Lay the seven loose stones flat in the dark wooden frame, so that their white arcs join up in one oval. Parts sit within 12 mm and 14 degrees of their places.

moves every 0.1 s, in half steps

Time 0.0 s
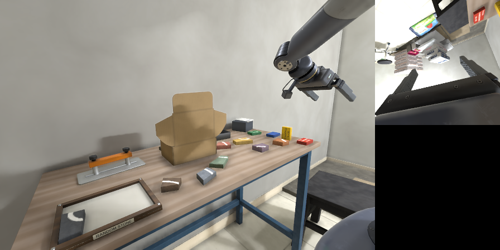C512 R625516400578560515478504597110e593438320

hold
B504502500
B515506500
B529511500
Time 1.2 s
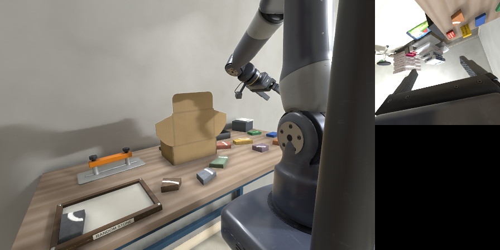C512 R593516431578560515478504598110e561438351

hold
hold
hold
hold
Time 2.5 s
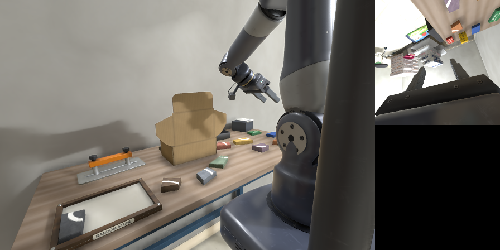C512 R582519426575563520472504596063e560437347

R412534455498482510500
R412536455498482512500
R412540455498482510500
R414542456496482509500
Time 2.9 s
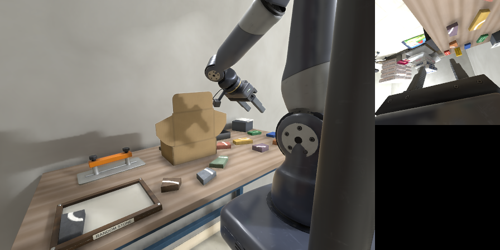C512 R565525418568568528460502592063e559436342

R414544456496482511500
R414544456496482511500
R414546456494482510500
R415548458494482510500
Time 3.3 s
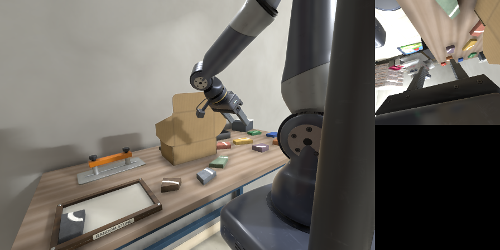C512 R544536407558573535447501585063e556437343

R415552458495482509500
R415552458495482509500
R416554457494482510500
R420556458494484510500
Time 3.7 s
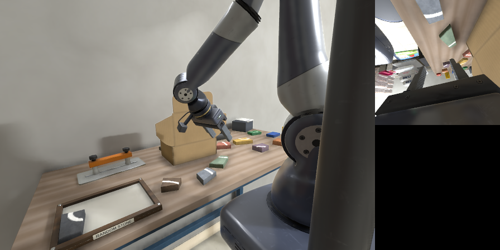C512 R525547397548578540436501576063e546438346

R421560461494484510500
R427560467495484509500
R447554477495488507500
R468546488496492505500
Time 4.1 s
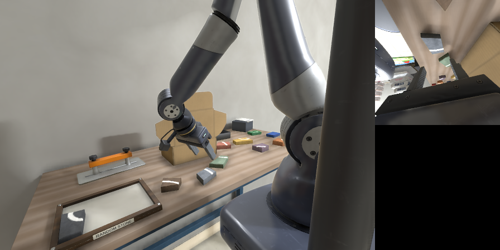C512 R510560390540582542428500569063e532443348

R486532497
R497518501
hold
R504502501
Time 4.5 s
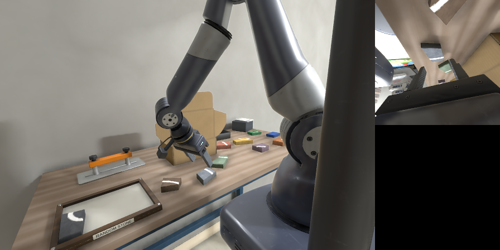C512 R508564390538583542427500568063e528444349

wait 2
R502498501
hold
R502498501
R504498501
hold
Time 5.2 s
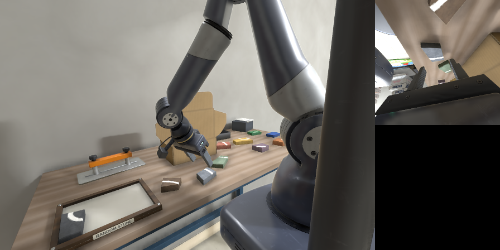C512 R508564390538583542427500568063e528444349

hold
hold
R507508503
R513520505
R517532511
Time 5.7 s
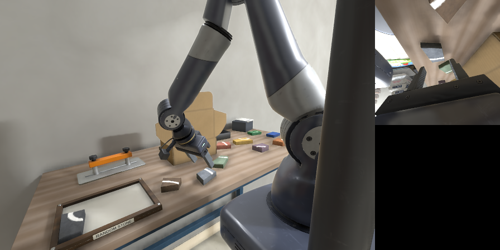C512 R510566391538583542427500568063e527445350

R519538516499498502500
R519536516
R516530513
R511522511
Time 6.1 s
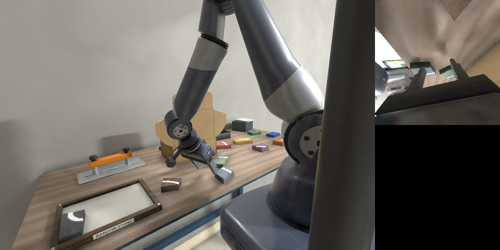C512 R513574394537583542426500567063e522448355

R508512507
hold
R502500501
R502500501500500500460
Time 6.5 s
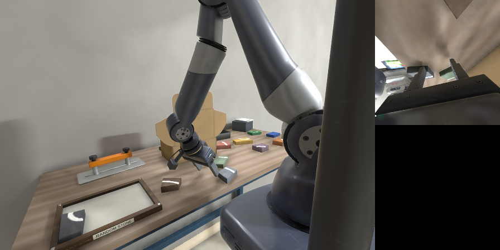C512 R514576395537583542426499567063e521449356

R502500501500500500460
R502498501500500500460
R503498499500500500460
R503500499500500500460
